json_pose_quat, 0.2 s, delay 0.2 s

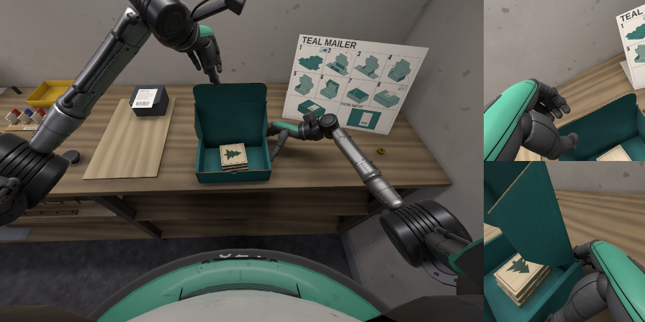R 503 -84 907, -35 68 -64, 89 45 0, 96, tips 15 -12 123, 21 105 125, 4 106 125, -13 107 122, -28 104 102. L 511 51 1173, 11 -20 -97, -99 -2 -11, 31, tips 15 -24 124, 21 -70 125, 4 -70 125, -12 -71 122, -27 -72 109. Base. Head -1 55. Camera 79 -1 1437, 57 -1 -82, -2 -100 0
{"right": {"position": [0.503, -0.084, 0.907], "rotation": [0.360, -0.475, -0.772, -0.220], "gripper": 0.096, "thumb": [0.015, -0.012, 0.123], "index": [0.021, 0.105, 0.125], "middle": [0.004, 0.106, 0.125], "ring": [-0.013, 0.107, 0.122], "little": [-0.028, 0.104, 0.102]}, "left": {"position": [0.511, 0.051, 1.173], "rotation": [0.034, 0.707, -0.698, 0.111], "gripper": 0.031, "thumb": [0.015, -0.024, 0.124], "index": [0.021, -0.070, 0.125], "middle": [0.004, -0.070, 0.125], "ring": [-0.012, -0.071, 0.122], "little": [-0.027, -0.072, 0.109]}, "base": [0.000, 0.000, 0.000], "head": [-0.020, 0.955]}

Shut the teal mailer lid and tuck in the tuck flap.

{"right": {"middle": [0.004, 0.107, 0.125], "ring": [-0.012, 0.107, 0.122], "little": [-0.028, 0.105, 0.102]}, "left": {"position": [0.519, 0.024, 1.170], "rotation": [0.047, 0.709, -0.697, 0.098], "gripper": 0.032, "thumb": [0.015, -0.023, 0.125]}}
